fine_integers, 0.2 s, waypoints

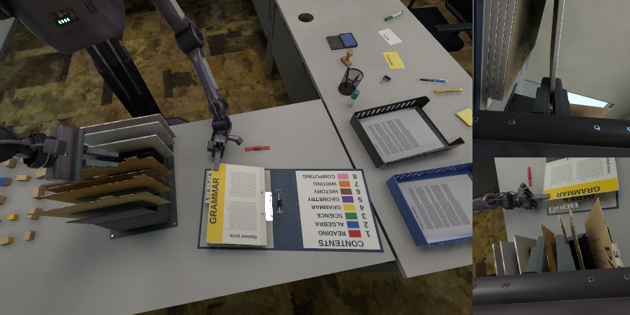R 598 -91 1139, 4 56 -83, 84 -47 -28, 13. L 609 148 819, 81 -58 1, 12 18 98, 4. Base. Camera 982 62 1616, -41 20 -89, 52 85 -5
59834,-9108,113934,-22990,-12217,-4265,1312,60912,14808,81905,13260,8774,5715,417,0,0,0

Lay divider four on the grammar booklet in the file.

58543,-14282,113349,-23331,-14063,-3235,1313,60904,14799,82003,13209,8699,5775,0,6,8,-3
